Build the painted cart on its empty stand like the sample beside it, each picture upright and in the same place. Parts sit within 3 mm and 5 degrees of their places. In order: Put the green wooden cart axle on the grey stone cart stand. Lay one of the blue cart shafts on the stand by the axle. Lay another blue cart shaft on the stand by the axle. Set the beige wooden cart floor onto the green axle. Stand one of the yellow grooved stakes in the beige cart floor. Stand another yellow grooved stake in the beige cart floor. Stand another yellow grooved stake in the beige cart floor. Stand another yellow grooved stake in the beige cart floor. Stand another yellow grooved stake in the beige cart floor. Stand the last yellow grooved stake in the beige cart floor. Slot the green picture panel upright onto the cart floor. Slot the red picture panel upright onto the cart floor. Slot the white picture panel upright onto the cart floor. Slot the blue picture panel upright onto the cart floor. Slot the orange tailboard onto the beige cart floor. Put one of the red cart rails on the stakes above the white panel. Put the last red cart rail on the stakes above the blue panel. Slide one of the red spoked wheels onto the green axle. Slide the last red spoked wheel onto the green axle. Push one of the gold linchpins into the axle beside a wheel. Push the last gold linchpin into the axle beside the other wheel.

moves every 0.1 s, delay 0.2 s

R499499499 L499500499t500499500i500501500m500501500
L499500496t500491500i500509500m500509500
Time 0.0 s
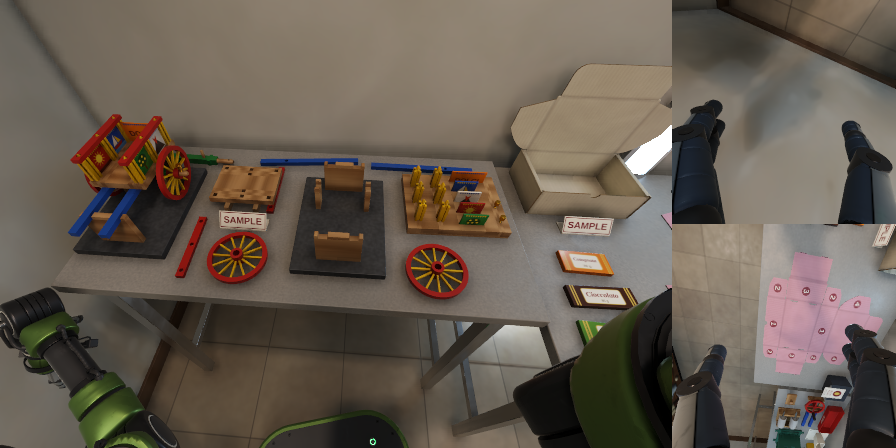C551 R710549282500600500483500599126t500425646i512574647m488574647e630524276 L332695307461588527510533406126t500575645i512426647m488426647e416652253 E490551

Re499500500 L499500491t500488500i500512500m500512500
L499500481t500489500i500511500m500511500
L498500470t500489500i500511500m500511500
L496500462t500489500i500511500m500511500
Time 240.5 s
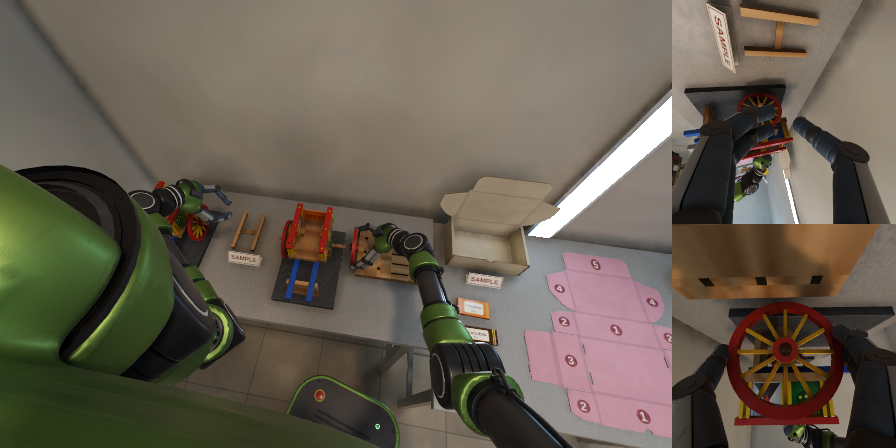C557 R514719367431571511490505401116t500432646i512560648m488569647e552643265 L416686383556580523504469595019t500519645i512482647m488482646e437652285 E525557

Rt500505501i500501500
Rm500491502
Rt500503501i500502500
Ri500502499m500493502
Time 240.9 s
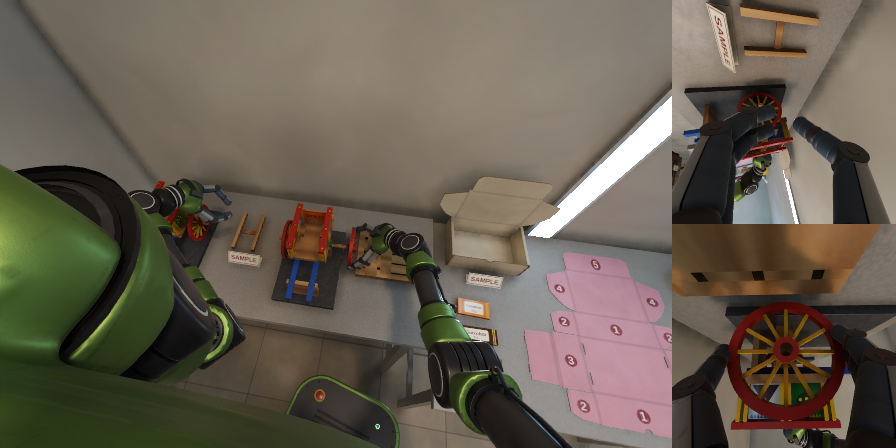C557 R512719367431571511490505401115t500432646i512559648m488569646e551643265 L416686383556580523504469595019t500519645i512482647m488482646e437652285 E525557

Rt500503501i500503499
Rt500504501i500502500m500492502
R499499499501500501500i500501500m500493502
R497499499501500502500
R494499500t500505501i500499500m500492502
R492499500
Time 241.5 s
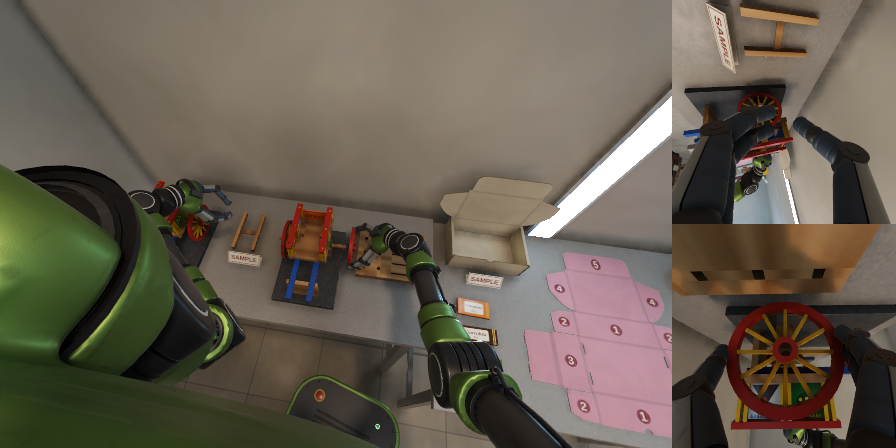C557 R512719367431571511490505401117t500431645i512562648m488569646e551643265 L416686383556580523504469595019t500519645i512482647m488482646e437652285 E525557

R491499500500500501500
R489499500t500504501m500493502
R486498501t500503501i500501500m500494502
R483499501t500502501m500495502
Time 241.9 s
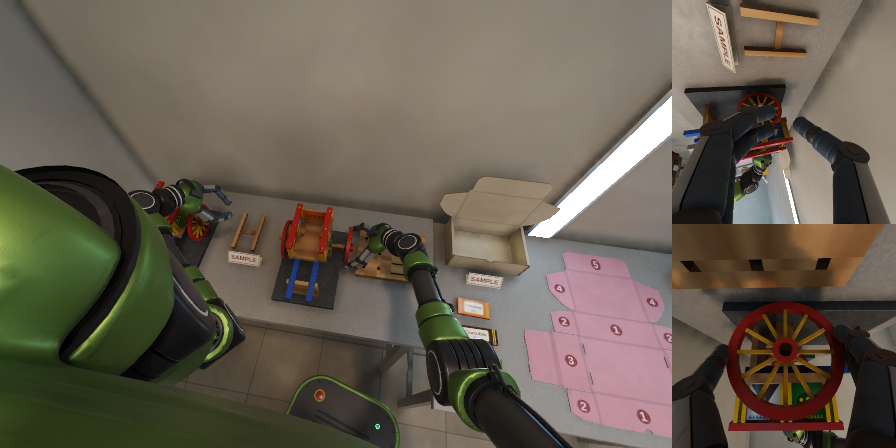C557 R509719368429570511490506401116t500432645i512562648m488569646e550642266 L416686383556580523504469595019t500519645i512482647m488482646e437652285 E525557

R481499501i500502499
R482499501i500501500m500494502
R486498501t500506502i500499500m500492502
R491499500t500507502i500497501
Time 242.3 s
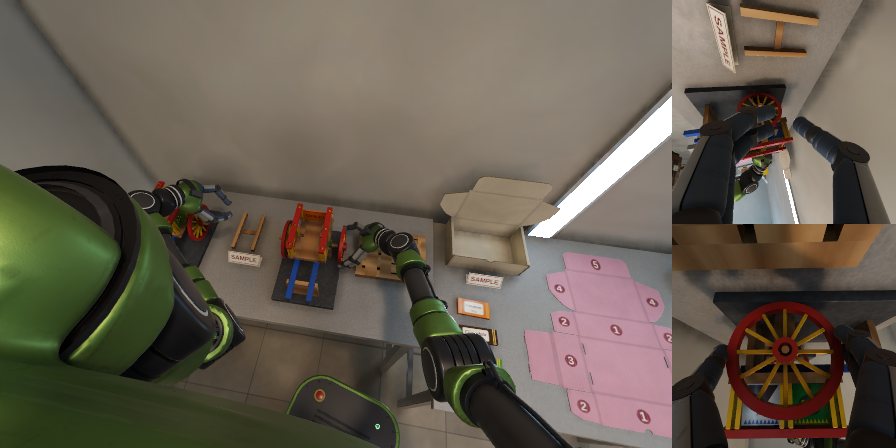C557 R504719368429570511490506401118t500431645i512562648m488569647e548641268 L416686383556580523504469595019t500519645i512482647m488482646e437652285 E525557

Rt500508502m500491502
R499499499
Rt500506502m500490502
Rm500491502
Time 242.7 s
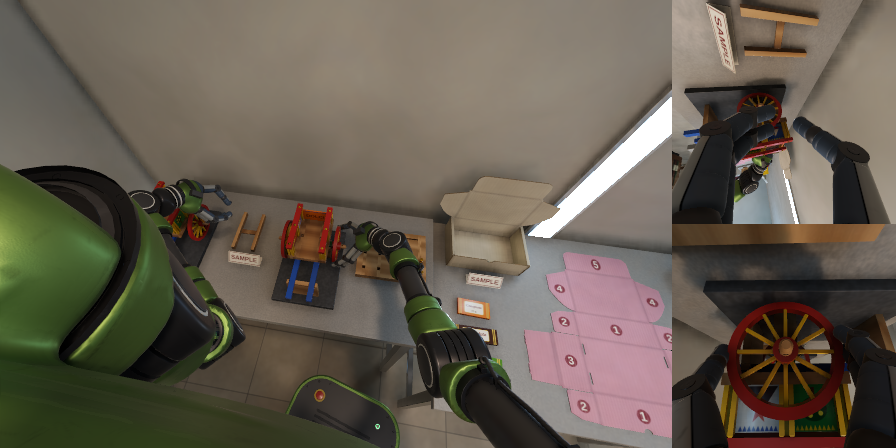C557 R500719369429570511490506401116t500432646i512561648m488569647e546640269 L416686383556580523504469595019t500519645i512482647m488482646e437652285 E525557

Rt500505501m500492502
Rt500505501i500501500
Rm500491502
R500498498t500504501m500492502
hold
Rt500503501
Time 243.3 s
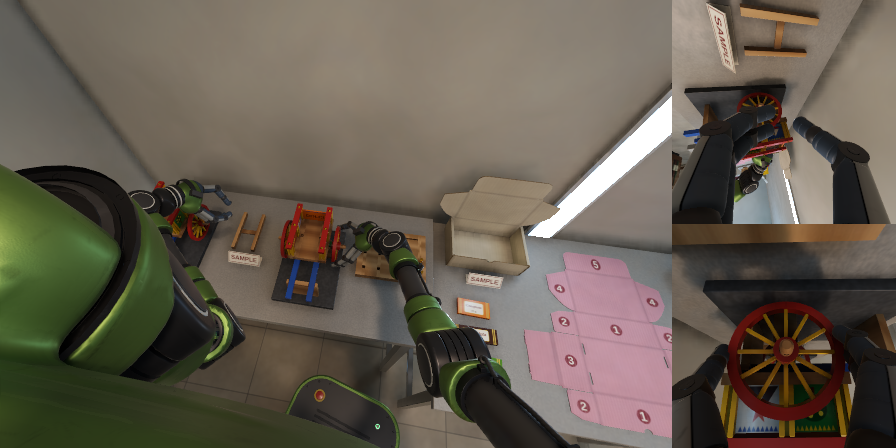C557 R500719369429570511490506401116t500432645i512561648m488569646e546640269 L416686383556580523504469595019t500519645i512482647m488482646e437652285 E525557

Ri500501499m500493502
hold
Rm500492502
Rm500493502
Rt500503501i500501500m500494502
Rt500502501
Ri500501500
Rt500503501m500493502
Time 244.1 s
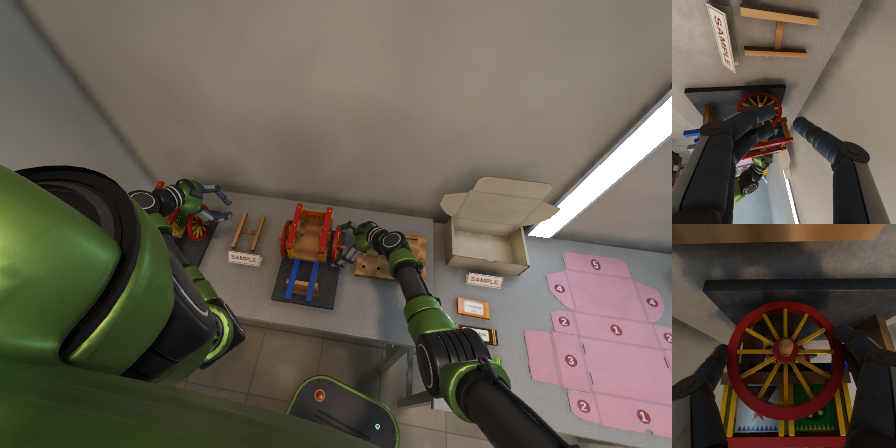C557 R500719369429570511490506401117t500431645i512562647m488569646e546640269 L416686383556580523504469595019t500519645i512482647m488482646e437652285 E525557

Rt500506501i500499500m500492502
Rt500505502i500498501m500493502
Rt500501501i500499500m500497501
Rt500499500i500501500m500501500
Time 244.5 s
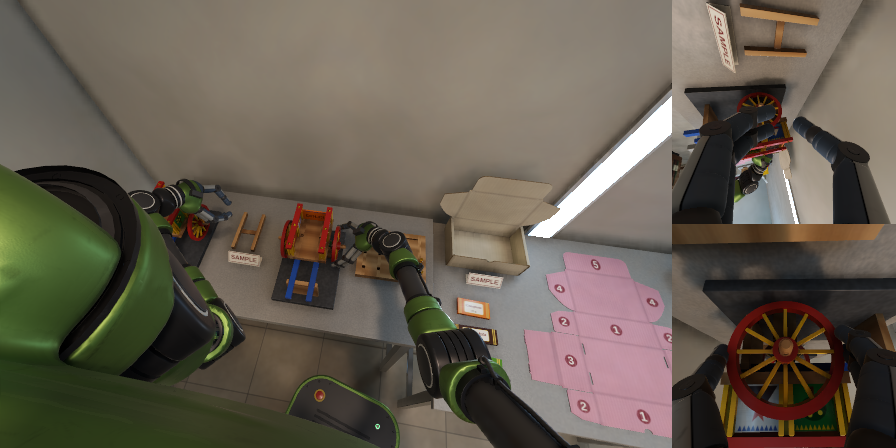C557 R500719369429570511490506401117t500432645i512562647m488569646e546641269 L416686383556580523504469595019t500519645i512482647m488482646e437652285 E525557

Rt500497500i500504500m500502500
Rt500496500i500505500m500503500
Rt500495500i500505500m500504500
Ri500508500
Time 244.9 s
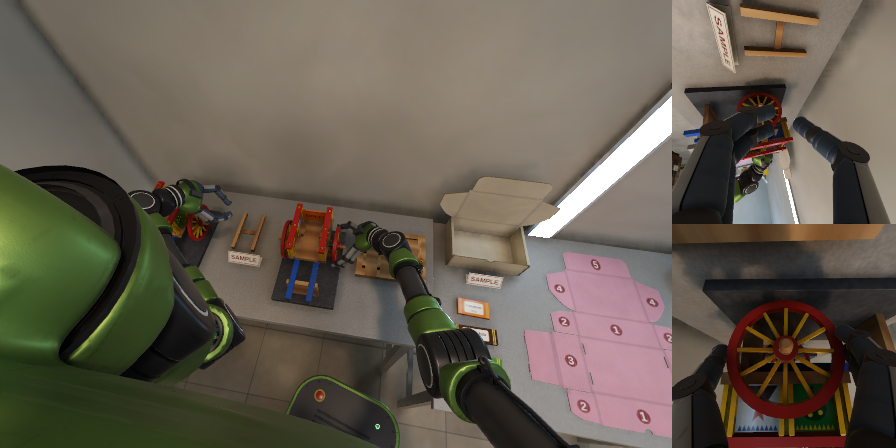C557 R499719369429570511490506401122t500429645i512564648m488571646e546640269 L416686383556580523504469595019t500519645i512482647m488482646e437652285 E525557

Ri500507499
L502499498
R503496498 L508498497500501501500
R507492497m500499501 L517498496500503502500
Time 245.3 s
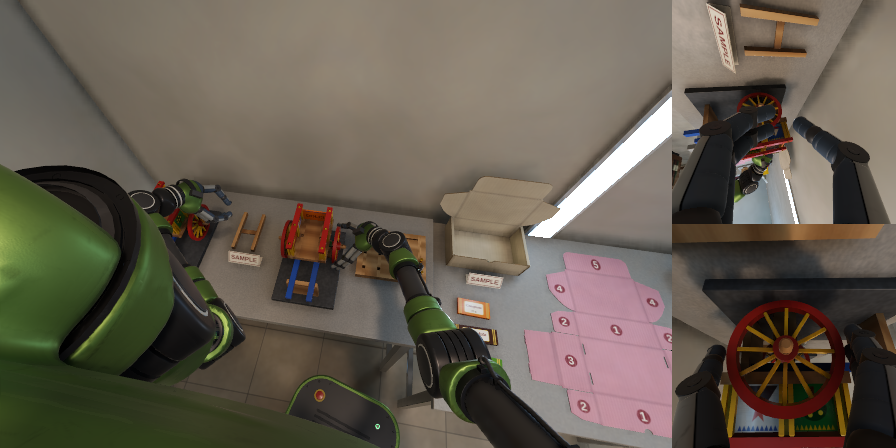C557 R500719369429570511490506401126t500424645i512573647m488575646e546640269 L416686383556580523504469595019t500519645i512482647m488482646e437652285 E525557

R515485496 L535497492499507503500
R523480495t500504500i500497500m500495500 L552496489498511504500
R536478496498499499500t500512500i500488500m500487500 L566496487497514505500
R547480497496497497500t500512500i500488500 L573496486497515505500
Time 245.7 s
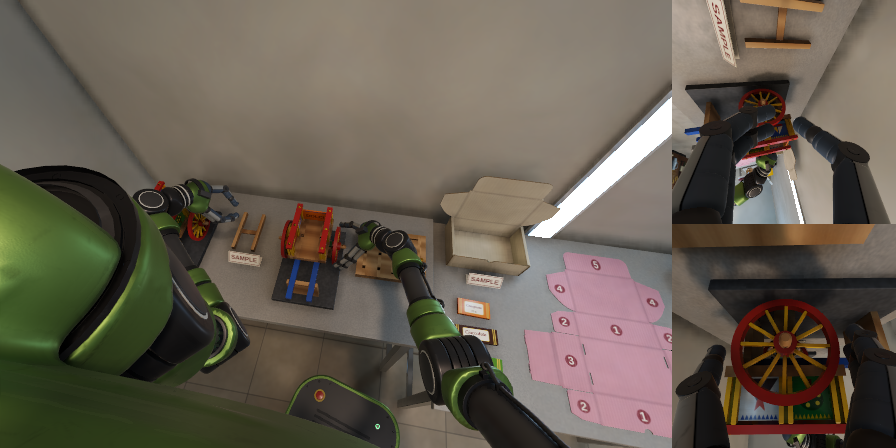C557 R503716369429570511490506401126t500425645i512574647m488574647e547642267 L424685381555581520510470595019t500519645i512482647m488482646e440653283 E525557

R560486498493496495500t500511500i500489500m500489500 L575496485497516505500
R569491498491495493500t500511500i500489500m500489500 L576496485498516505500
R575494495489494492500t500511500i500489500m500488500 L575496485498516506500
R577495491488494491500t500511500i500489500m500489500 L576497484498516506500
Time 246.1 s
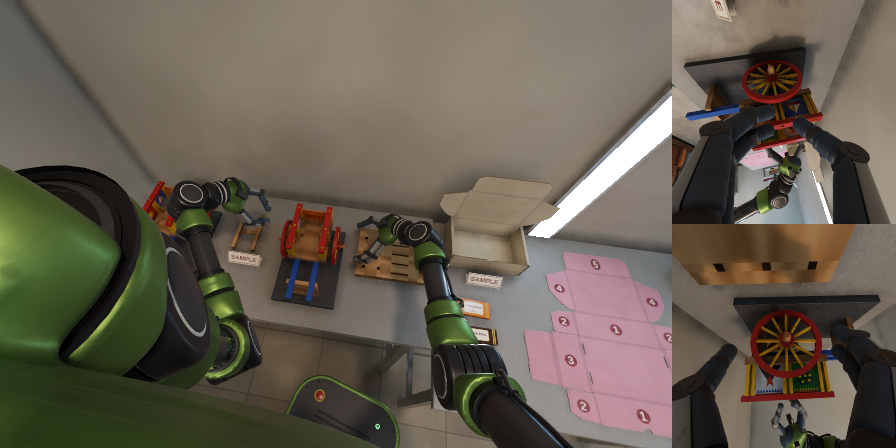C557 R520710368432573505493501400103t500439646i512559647m488559647e552644264 L448684376552585506529475592019t500519645i512482647m488482646e446655278 E525557

R577495486487493490500t500511500i500489500m500489500 L576497484499516506500
R576495481487493489500t500511500i500489500m500488500 L576499484499516505500
R574495475487493488500t500511500i500489500m500488500 L575502484499515505500
R571496468487493488500t500511500i500488500m500488500 L574506485499515505500
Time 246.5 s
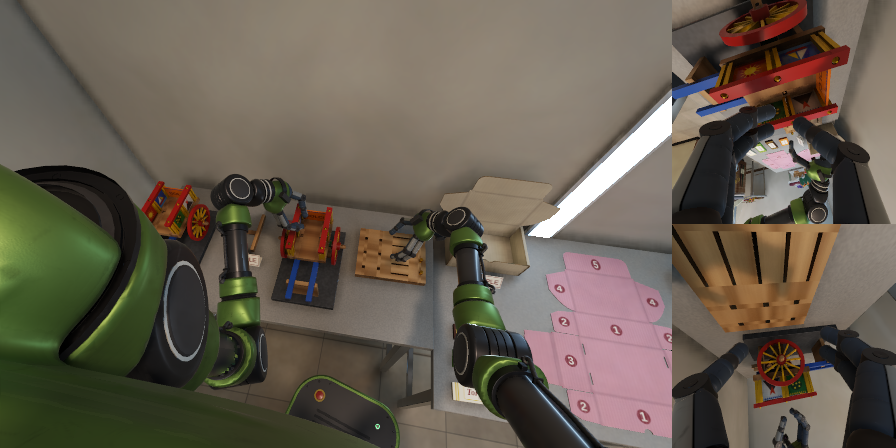C557 R547709364440579489500486401076t500453646i512546647m488545647e561639270 L475684371545589495549480585019t500519645i512482647m488482646e450655274 E525557

R567496461487492487500t500512500i500488500m500488500 L573513485500515506500
R563495455486491486500t500512500i500488500m500488500 L571520485500515506500
R556495449486491485500t500513500i500487500m500488500 L570526485501515505500
R550495443486491484500i500491500m500492500 L569529486501514505500
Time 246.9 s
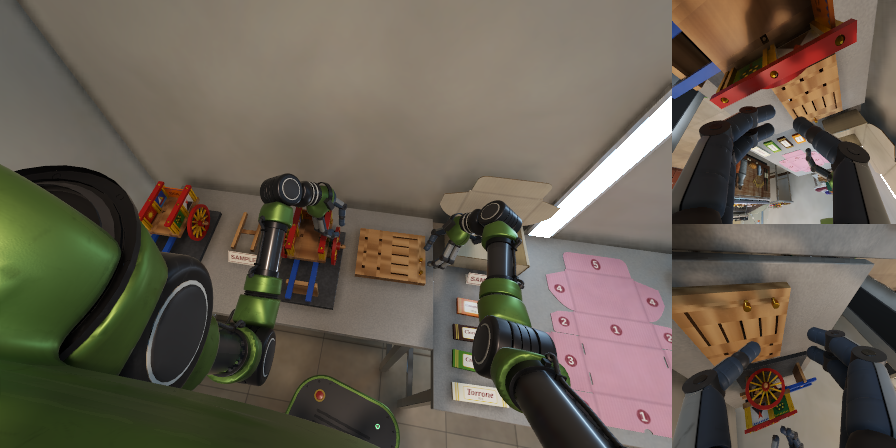C557 R572708352454584471505470405048t500467646i512532647m488531647e569637272 L501687365536592486565486574019t500519645i512482647m488482646e453655276 E525557

R540496436486491484500t500505499i500496499m500496499 L569531486501514505500
R532496431486490483500t500503500i500497500m500497500 L569531486501514505500
R521497429486491483500t500504499i500497499m500497499 L568531486502514505500
R513497430487491483500t500509497i500493498m500494498 L568530486502514505500
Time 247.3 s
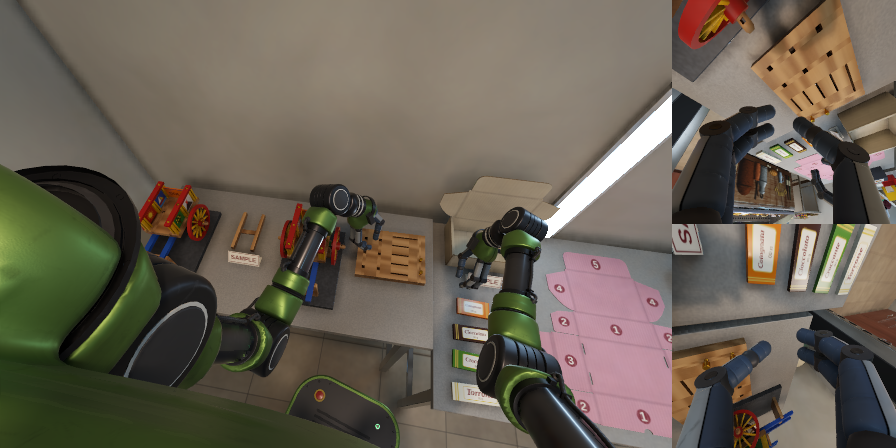C557 R590706332474585453507454412027t500477645i512522647m488522646e571641265 L525698360526595481578491561019t500519645i512482647m488482646e458654281 E525557

R504497437489492485500t500502500i500499500m500499500 L564529487502513504500
R498498446491493487500t500505498i500496499m500496499 L560527488502512504500
R495499460493495491500t500498501i500501501m500501501 L552523490502511503500
R495499473495497494500t500504499i500496499m500497499 L544519492502509503500
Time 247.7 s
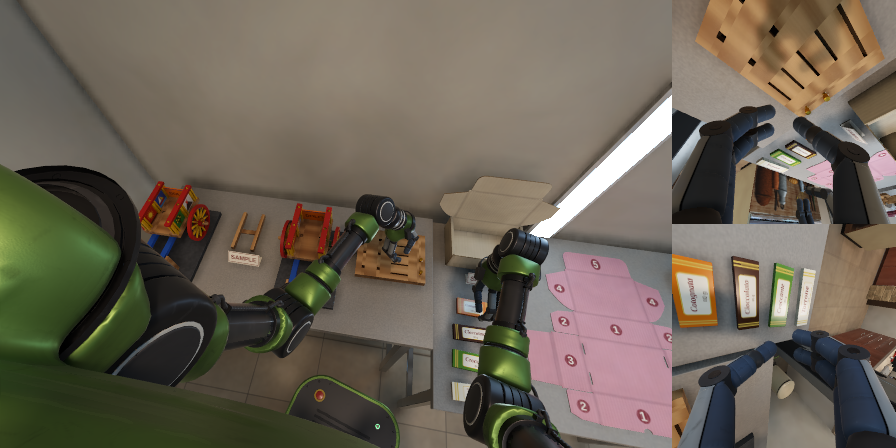C557 R595705308495580440506440420018t500483644i512518646m488518646e565649250 L549709355516596479588495547019t500519645i512482647m488482646e469651289 E525557

R497499486497498497500t500498501i500501500m500501500 L531514494501507502500
Rt500497502i500501501m500501501 L520509496501504501500
Rt500496501i500502501 L510504498501502500500
Rt500498501 L504501498
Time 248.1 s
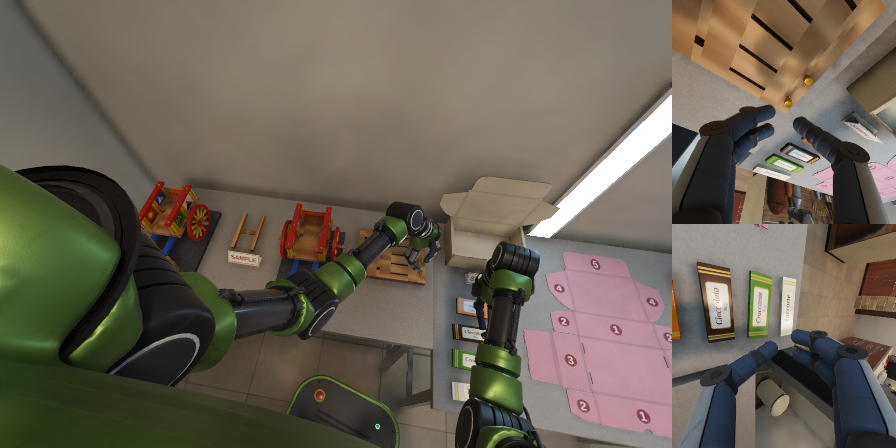C557 R594705299503576436504436424016t500484644i512517646m488517645e560652241 L563716353510597479593498537019t500519645i512482647m488482646e481645296 E525557

hold
hold
hold
hold
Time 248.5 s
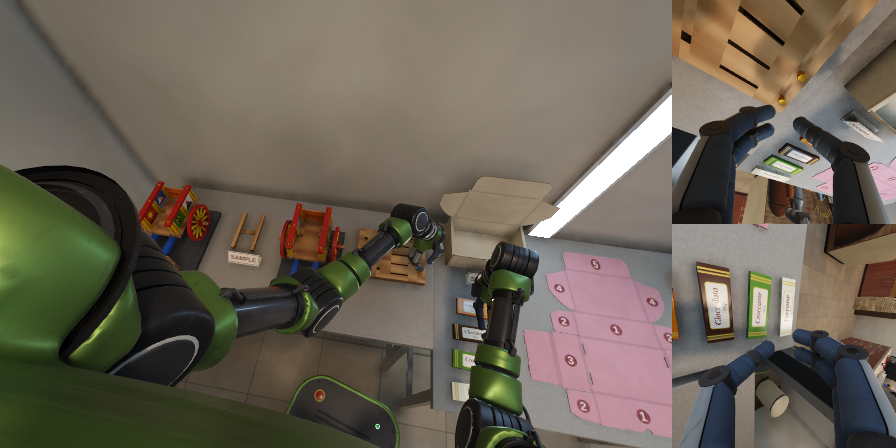C557 R594705299503576435504435424020t500481646i512518646m488518647e560652241 L566716352510597480593498536019t500519645i512482647m488482646e483644297 E525557

hold
hold
R498500500 L498499500
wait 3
L499504499
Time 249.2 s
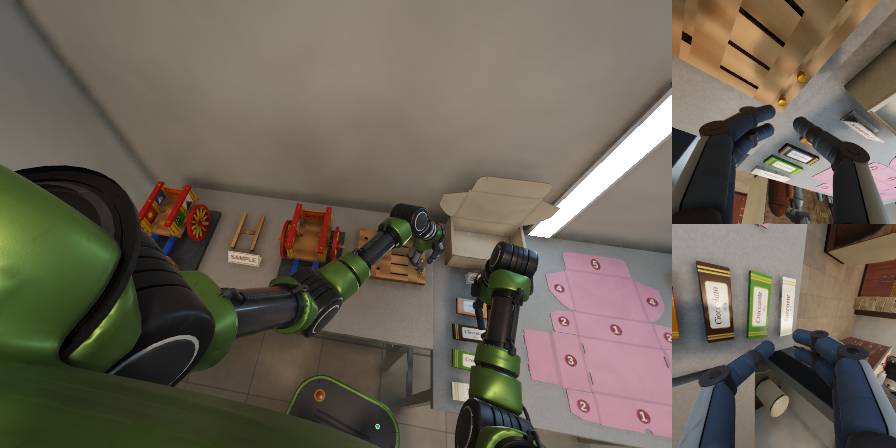C557 R594705299503576435504435424020t500481646i512518646m488518647e560652241 L565716352510597480593498536019t500519645i512482647m488482646e483644297 E525557

L499509499
L499518499
L499525499
L499529499
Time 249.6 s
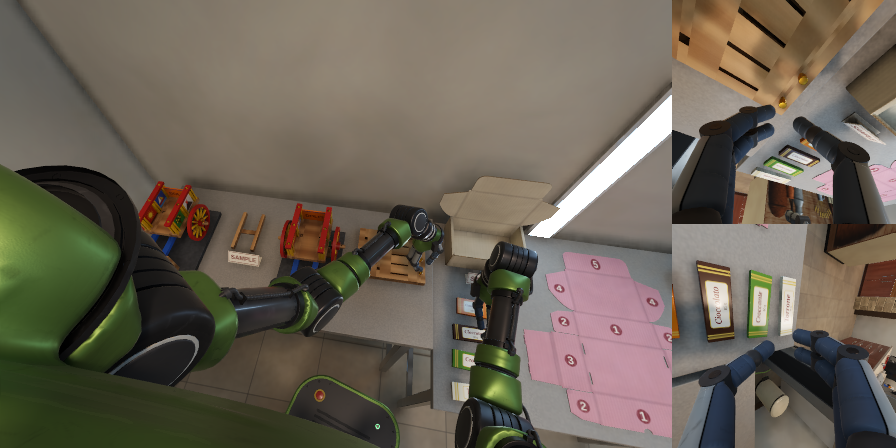C557 R594705299503576435504435424020t500481646i512518646m488518647e560652241 L565718352510597480593498536019t500519645i512482647m488482646e483644298 E525557

L499527499
L499518499500500500500
L499510499
L499504499
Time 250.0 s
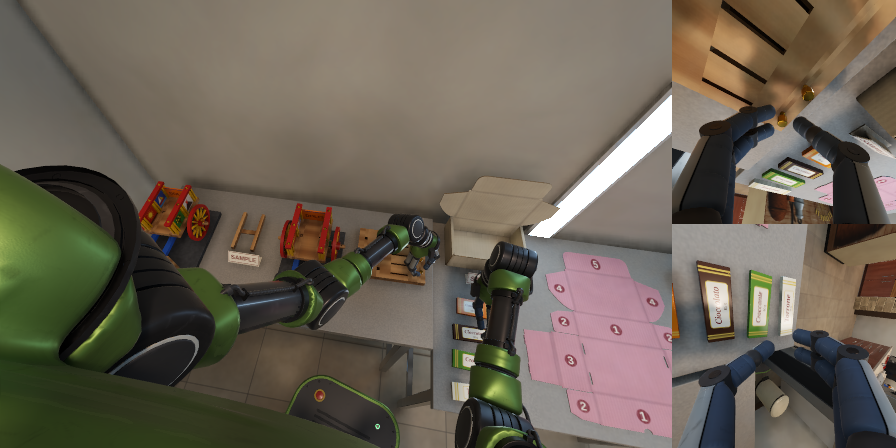C557 R594705299503576435504435424020t500481646i512518646m488518647e560652241 L565728352510597480593498536019t500519645i512482647m488482646e486642300 E525557

hold
hold
Lt500496500i500504500m500504500
hold
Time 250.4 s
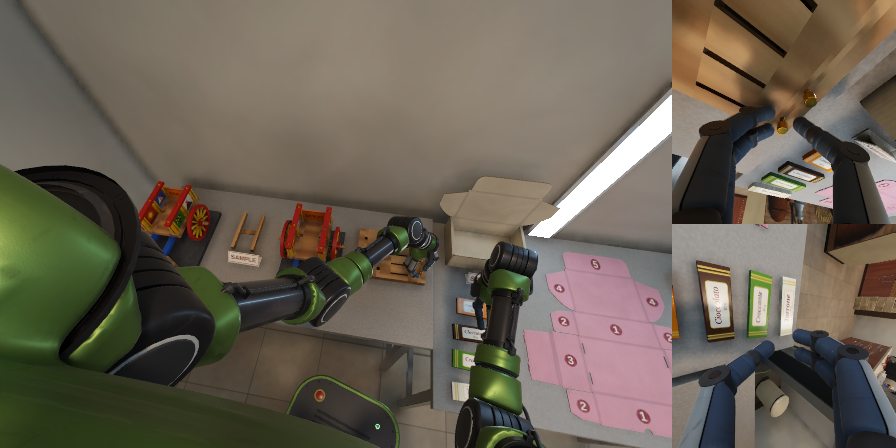C557 R594705299503576435504435424020t500481646i512518646m488518647e560652241 L565730352510597480593498536019t500519645i512482646m488482646e487641301 E525557

Lt500496500i500505500m500504500
Lt500496500i500505500m500505500
Lt500496500
Lt500496500i500504500m500505500
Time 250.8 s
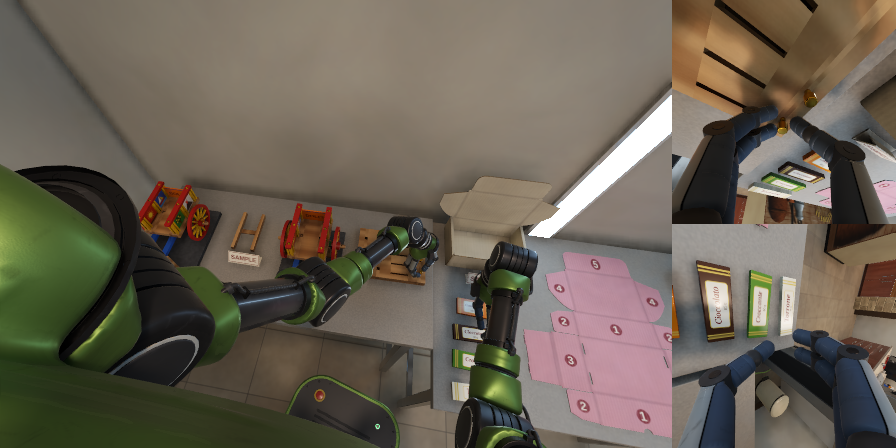C557 R594705299503576435504435424020t500481646i512518646m488518647e560652241 L565730352510597480593498536012t500515645i512486646m488486646e487641301 E525557

Lt500501500i500504500m500501500
Lt500501500i500504500
Li500504500m500500499
Li500504500
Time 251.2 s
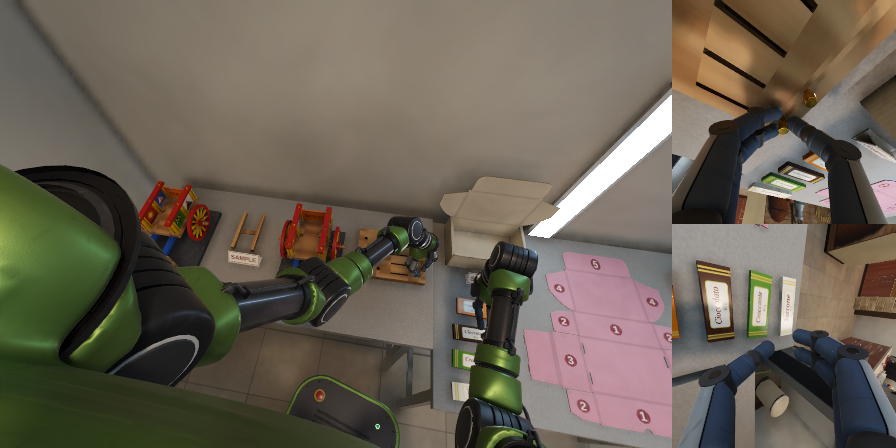C557 R594705299503576435504435424020t500481646i512518646m488518647e560652241 L565730352510597480593498536006t500513646i512490646m488488647e487641301 E525557

Li500502500
Lt500496498i500501499m500503499
Lt500493497i500502498m500506498
hold
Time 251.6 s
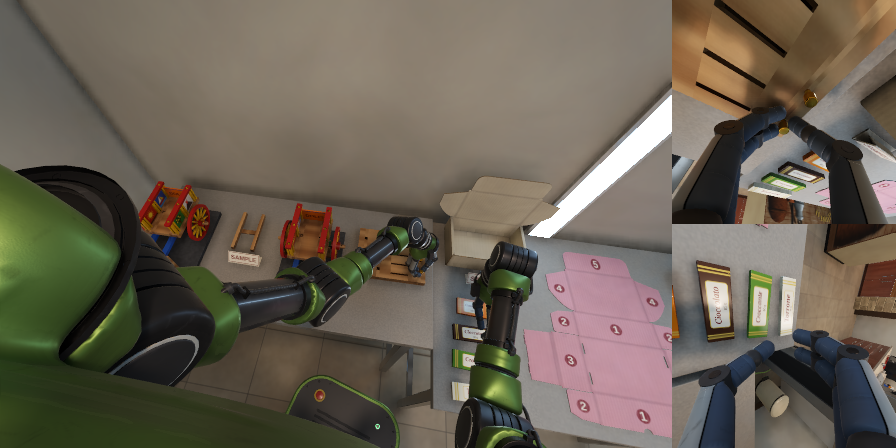C557 R594705299503576435504435424020t500481646i512518646m488518647e560652241 L565730352510597480593498536005t500513645i512494646m488488646e487641301 E525557

Lt500497499i500501500
Lt500500501i500499501m500504499
Li500498501
Lt500499500
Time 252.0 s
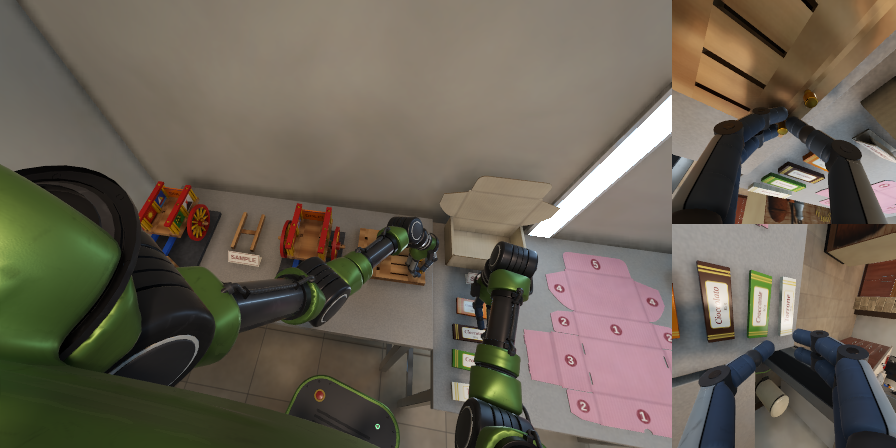C557 R594705299503576435504435424020t500481646i512518646m488518647e560652241 L565730352510597480593498536002t500511644i512495645m488489646e487641301 E525557

Lt500498499
hold
hold
L499497499
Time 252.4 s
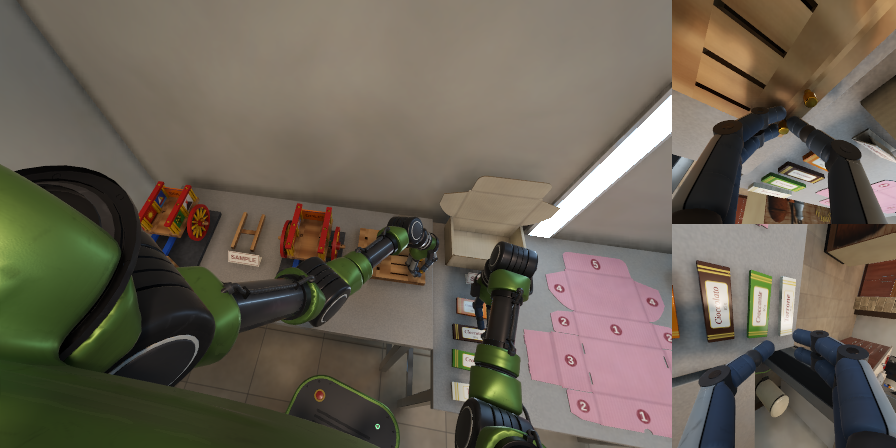C557 R594705299503576435504435424020t500481646i512518646m488518647e560652241 L565730352510597480593498536003t500512645i512494646m488489646e487641301 E525557

L499493499
L499485499
L499477499
L496468500
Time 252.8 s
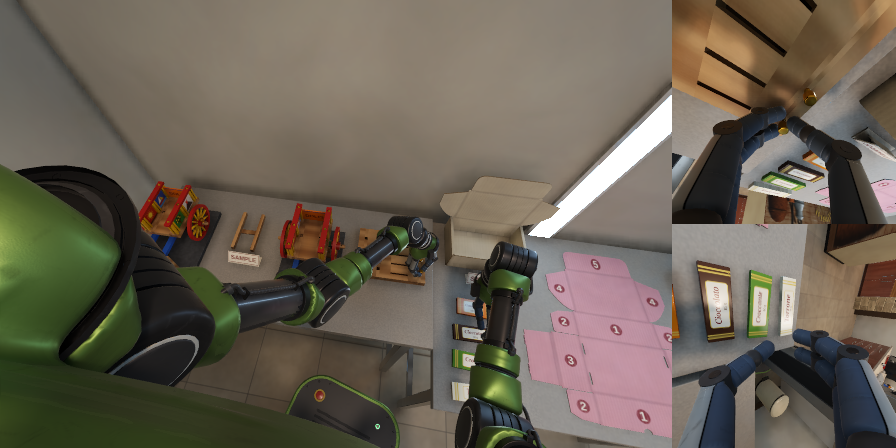C557 R594705299503576435504435424020t500481646i512518646m488518647e560652241 L565729352510597480593498536003t500512645i512493646m488489646e486641301 E525557

L489463502500499500500
L475460508499496500500
L459462513499493500500
L444464518499490499500t500497499i500501500m500504499
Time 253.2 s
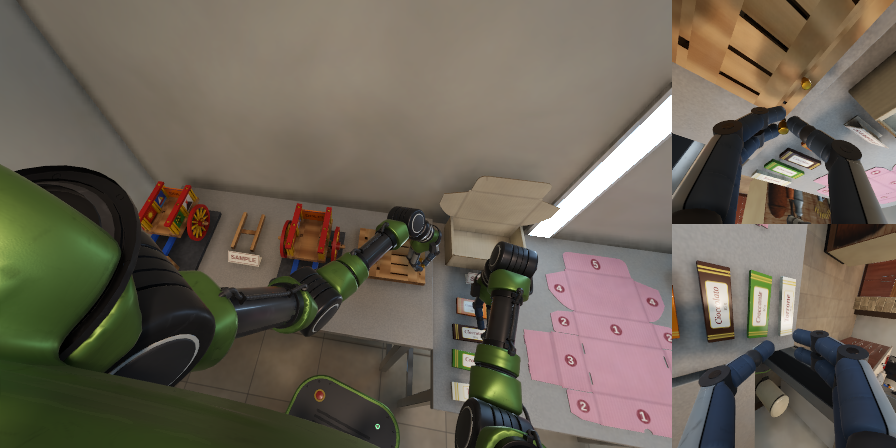C557 R594705299503576435504435424020t500481646i512518646m488518647e560652241 L563718353510597480593498536003t500512645i512493646m488489646e483644298 E525557

L435465520500488499500t500496499i500502500m500505499
L431465521500487499500i500502499m500505498
L430465520501486499500t500495498i500502499m500506497
L430465520501486499500i500502499m500507497
